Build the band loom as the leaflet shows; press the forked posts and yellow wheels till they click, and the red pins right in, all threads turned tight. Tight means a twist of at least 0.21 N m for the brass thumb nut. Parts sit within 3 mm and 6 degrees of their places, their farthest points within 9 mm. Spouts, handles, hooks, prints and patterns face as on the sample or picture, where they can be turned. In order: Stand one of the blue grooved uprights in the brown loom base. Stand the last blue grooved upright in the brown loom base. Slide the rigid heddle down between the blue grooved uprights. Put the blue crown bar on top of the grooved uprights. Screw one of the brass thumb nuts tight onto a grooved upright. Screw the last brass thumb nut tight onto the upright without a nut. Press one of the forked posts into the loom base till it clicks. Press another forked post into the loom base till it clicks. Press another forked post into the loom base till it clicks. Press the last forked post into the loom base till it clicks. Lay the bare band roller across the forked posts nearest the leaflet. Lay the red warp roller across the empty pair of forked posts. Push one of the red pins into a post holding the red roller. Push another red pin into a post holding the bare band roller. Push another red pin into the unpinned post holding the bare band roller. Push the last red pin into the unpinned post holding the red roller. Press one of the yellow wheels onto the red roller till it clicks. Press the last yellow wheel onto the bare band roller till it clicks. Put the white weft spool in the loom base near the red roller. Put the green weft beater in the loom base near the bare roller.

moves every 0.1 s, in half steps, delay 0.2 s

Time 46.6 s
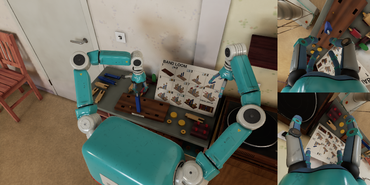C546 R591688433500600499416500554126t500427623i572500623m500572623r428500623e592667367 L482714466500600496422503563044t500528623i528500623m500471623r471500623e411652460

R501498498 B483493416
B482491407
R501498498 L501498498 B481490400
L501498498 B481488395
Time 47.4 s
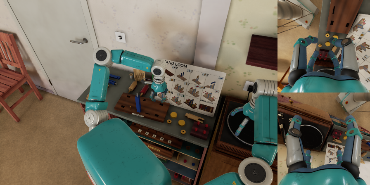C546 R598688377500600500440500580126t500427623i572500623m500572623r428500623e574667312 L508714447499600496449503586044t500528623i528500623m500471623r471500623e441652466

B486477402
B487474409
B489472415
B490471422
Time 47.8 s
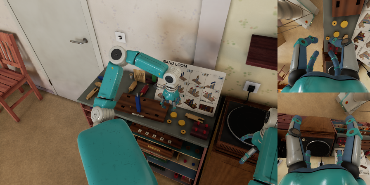C546 R594688339500600500462500592126t500427623i572500623m500572623r428500623e557667286 L523714430498600497472503596044t500528623i528500623m500471623r471500623e461652465

B492469432
R499498504 B493467442
L500498500 B495465458
R500498504500498500500 L499498502 B497464473
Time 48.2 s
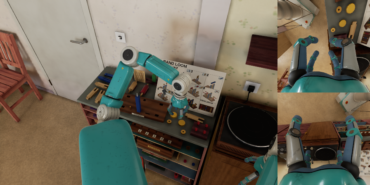C546 R587688316499600500478500597126t500427623i572500623m500572623r428500623e542667269 L532714417498600497488503599044t500528623i528500623m500471623r471500623e477652462

B497463485
R500498500 B492461496
L494496504 B482462488
L491494501 B472464468
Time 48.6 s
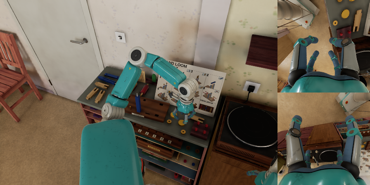C546 R584688307499600500484500599126t500427623i572500623m500572623r428500623e535667263 L537714411497600497495503600044t500528623i528500623m500471623r471500623e484652460

B463466458
B455467451
R496496500 L497498501 B448467446
B442468444
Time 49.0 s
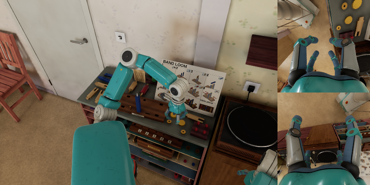C546 R574689305499600500484500599126t500427623i572500623m500572623r428500623e525667262 L526714409497600497495503600044t500528623i528500623m500471623r471500623e473652458

B437468442
B433469439
B431469438
B430469438
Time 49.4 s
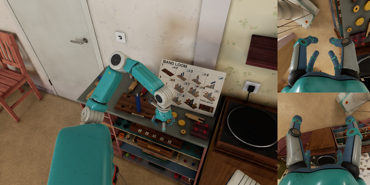C546 R546688292499600500492500600126t500427623i572500623m500572623r428500623e494667252 L507714400497600497503503600044t500528623i528500623m500471623r471500623e459652453

R498498499 B430469438
L498498499 B431469438
B435469440
B440469442
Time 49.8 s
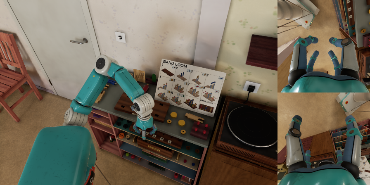C546 R512688278500600500502500600126t500427623i572500623m500572623r428500623e457667244 L484714389497600498513503599044t500528623i528500623m500471623r471500623e442652447

B445469445
B452468448
B460468453
B469467457
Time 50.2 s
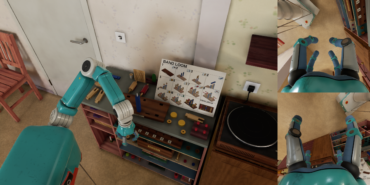C546 R482688269500600500511500599126t500427623i572500623m500572623r428500623e424667240 L464714382497600498522503598044t500528623i528500623m500471623r471500623e427652443

R502498501 L501498503 B478467461
hold
B497466474
R502500494 B505465499
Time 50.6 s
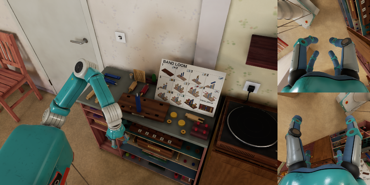C546 R467688266500600500515500599126t500427623i572500623m500572623r428500623e408667239 L454714380497600498526503597044t500528623i528500623m500471623r471500623e419652442

R506502502 L503500499 B512464535
R504496512 L501500509 B517465554
R498494506 L495496507 B523467566
B528470574
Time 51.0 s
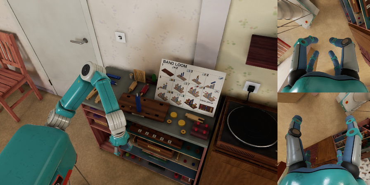C546 R466689258499600500522500598126t500427623i572500623m500572623r428500623e405667235 L460714372496600498532503595044t500528623i528500623m500471623r471500623e429652437

R506500502 B534472584
L503500503 B539475592
B543479597
R500498500500498500500 L500498500500498500500 B546483600
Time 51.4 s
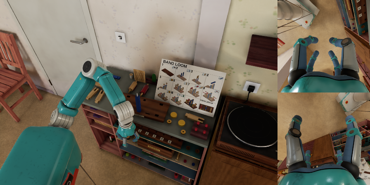C546 R489688271500600500509500600126t500427623i572500623m500572623r428500623e432667241 L468714384497600498520503598044t500528623i528500623m500471623r471500623e429653444

B549487604
R501498503 L499498502 B552491607
L499498502 B555496609
R501498503 B556500609
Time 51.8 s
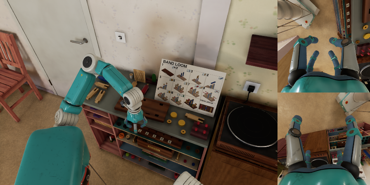C546 R521688298500600500487500599126t500427623i572500623m500572623r428500623e472667256 L477714403497600497498503600044t500528623i528500623m500471623r471500623e427653454

B556504605
B555508595
B554511581
R498498499 B552514563
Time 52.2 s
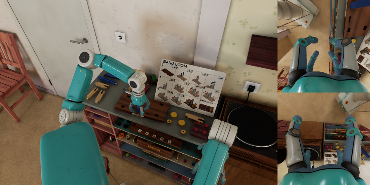C546 R552688341499600500460500592126t500427623i572500623m500572623r428500623e516667287 L480714430498600497470503595044t500528623i528500623m500471623r471500623e418653465

B549516545
R500498496500502500500 L501498498 B545517535
L501498498500502500500 B539518529
B532520521
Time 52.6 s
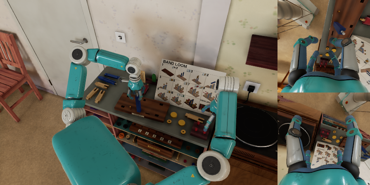C546 R569688388500600499437500578126t500427623i572500623m500572623r428500623e548667327 L476714456499600496446503584044t500528623i528500623m500471623r471500623e407653473

B526521513
R499494493 B519522505
B512524496
L497496497 B505525487
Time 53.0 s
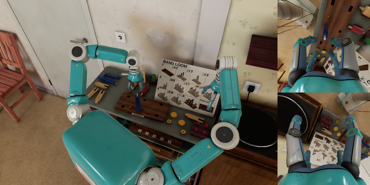C546 R575689414500600499428500570126t500427623i572500623m500572623r428500623e564667353 L475714470500600496437503577044t500528623i528500623m500471623r471500623e404653478

hold
R499496493 L500496496
hold
hold
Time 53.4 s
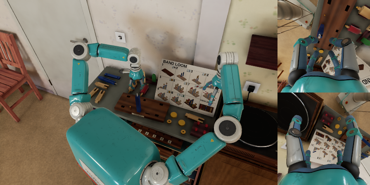C546 R579688420500600499428500569126t500427623i572500623m500572623r428500623e567667356 L478714474500600496436503577044t500528623i528500623m500471623r471500623e407653481

hold
R501498498
hold
hold
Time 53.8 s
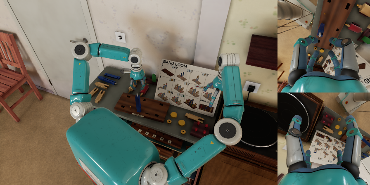C546 R579688419500600499428500569126t500427623i572500623m500572623r428500623e567667355 L479714474500600496436503577044t500528623i528500623m500471623r471500623e407653481

hold
L499498502500502500500t500501500i501500500 B500500500
L494508519500508500500t500509500i509500500m500492500r491500500
L493520545500514500500t500516500i516500500m500484500r484500500
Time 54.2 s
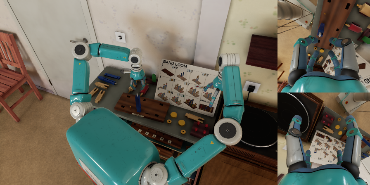C546 R579688419500600499428500569126t500427623i572500623m500572623r428500623e566667355 L479714474500600496436503577044t500528623i528500623m500471623r471500623e407653481

R496496500 L479528565501522498500
L471536579503530499500t500509500
L470546591503534499500
L470550598501536498500
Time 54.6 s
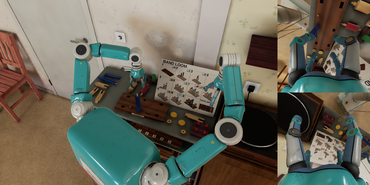C546 R579688419500600499428500570126t500427623i572500623m500572623r428500623e567667355 L477718483500600496445503583068t500541623i540500624m500460623r460500623e406657485

L461550597501538498500
R496494494 L455548592503538499500e476534518
L452550588502538501500
L447552584502538501500
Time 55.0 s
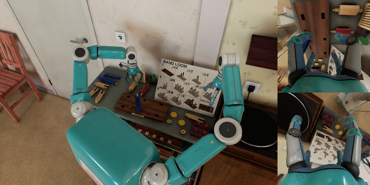C546 R579689419500600499428500569126t500427623i572500623m500572623r428500623e566667355 L469730504499600497468503595076t500545623i544500623m500455623r456500623e399666491

L440552581503538499500
L432550578503538499500
L428550572503538499500
R499498497 L425552569502538501500
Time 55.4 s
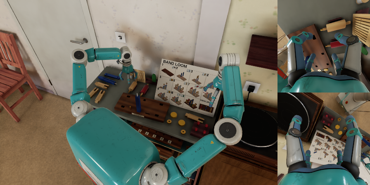C546 R579688419500600499428500569126t500427623i572500623m500572623r428500623e566667355 L457742523499600498496502600076t500545623i544500623m500455623r456500623e393674494

L420552565502536501500e471526503
L415550561502536501500e470524501
L416544553502536501500e470524499
L421542546500534500500e476526501
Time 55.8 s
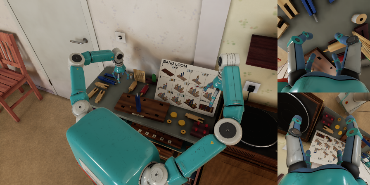C546 R579688419500600499428500569126t500427623i572500623m500572623r428500623e567667355 L440754538498600500524501597076t500545623i544500623m500455623r456500623e386681496

L436532537500526500500e480522501
L451522526503520499500e485514500
L472512510
hold
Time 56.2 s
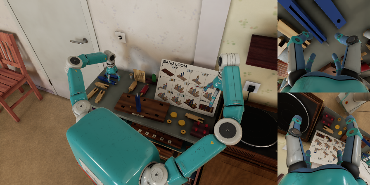C546 R579688419500600499428500569126t500427623i572500623m500572623r428500623e567667355 L423763548498600500546501589076t500545623i544500623m500455623r456500623e380686496

hold
L500496500
hold
hold
